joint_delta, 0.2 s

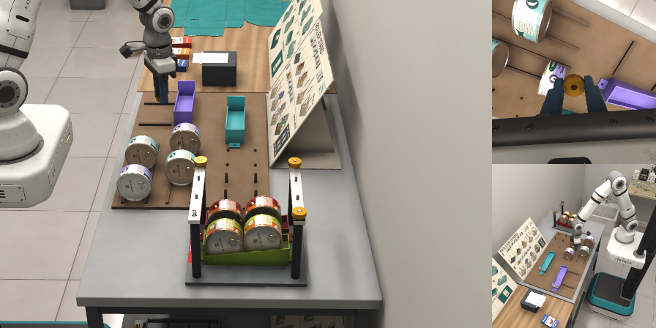R joints -38 23 124 1 33 10, 394 265 168, -1 1 -100, -46 89 1, 27. Torso joints 610. Base. Camera 616 -1439 1044, 0 84 -54, 100 0 1

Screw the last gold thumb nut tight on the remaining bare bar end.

R564456529488515366495 B500500500
